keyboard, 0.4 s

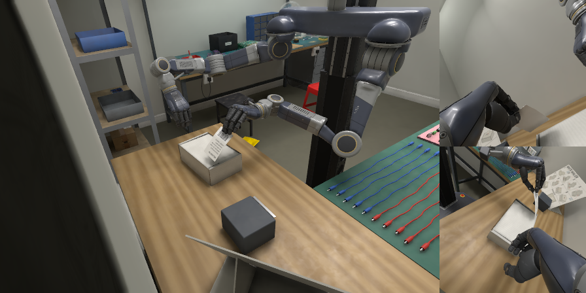R -191 492 997, -6 98 18, 61 17 -77, 26, tips 15 27 124, 21 67 125, 4 68 125, -13 68 122, -28 70 109. L -12 444 808, -65 56 -51, 44 83 34, 0, tips 16 -34 124, 20 -46 124, 4 -46 125, -13 -47 122, -28 -49 109. Base. Camera 637, -4 54 84, 100 7 0

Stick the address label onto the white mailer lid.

R> a4 f6 s25 e1 index 0 0 1 L> a59 f3 w50 q4
